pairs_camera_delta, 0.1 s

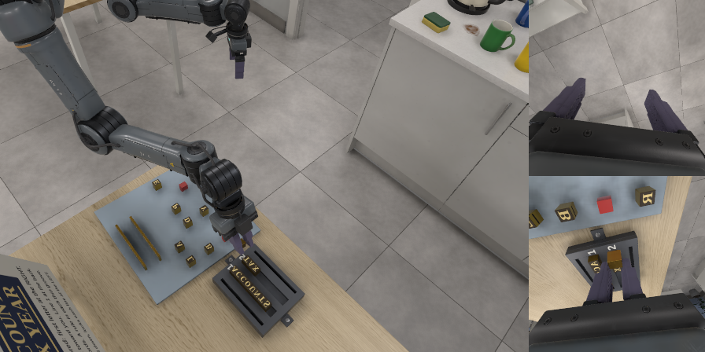R -51 163 924, 18 75 64, 75 -53 41, 19. L -97 -384 1340, -7 59 80, -23 -80 56, 94. Base. Camera 932, 7 -59 -80

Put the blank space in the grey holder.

R: position x=+31 y=+32 z=-22 rotation rx=+0.4 ry=+0.2 rz=-1.4 grip=-8 | L: position x=+0 y=+0 z=+0 rotation rx=+0.0 ry=+0.0 rz=+0.0 | base forward=+0 left=+0 turn_left=+0.0
